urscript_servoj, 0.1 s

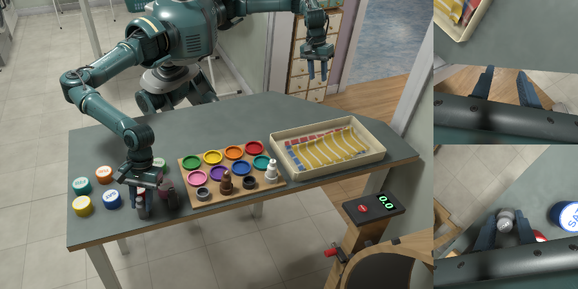R joints 96 83 -100 83 -105 79 -114, 434 -608 50, 12 -27 -95, -89 -45 1, 32. L joints 95 36 -83 91 83 -91 -38, 544 159 144, 24 -1 -97, -97 5 -25, 39. Torso joints 293. Base. Camera 1006 -916 822, -50 55 -67, 75 66 -2
servoj([1.6773, 1.4420, -1.7531, 1.4538, -1.8315, 1.3797, -1.9914]) # right
rq_move(181) # right
servoj([1.6558, 0.6278, -1.4466, 1.5949, 1.4476, -1.5914, -0.6651]) # left
rq_move(165) # left
set_torso([0.293])
set_base([0.000, 0.000, 0.0000])

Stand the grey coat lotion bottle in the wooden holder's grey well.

rq_move(190) # right
set_base([0.000, 0.000, -0.0001])
